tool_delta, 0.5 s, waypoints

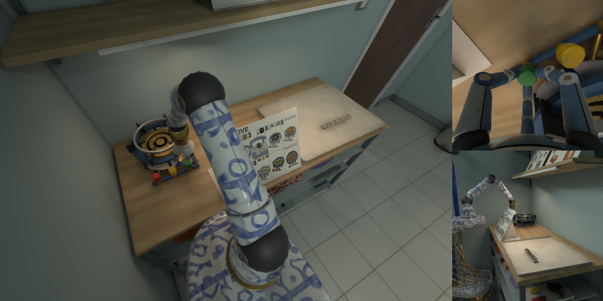R -177 734 503, 0 100 -1, -85 1 52, 27, tips 0 -23 146, 19 11 145, -17 9 146. Base. Camera 1601, 0 79 61, 100 0 0

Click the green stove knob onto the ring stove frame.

R501500495500500502506t500496500i503502500m497502500
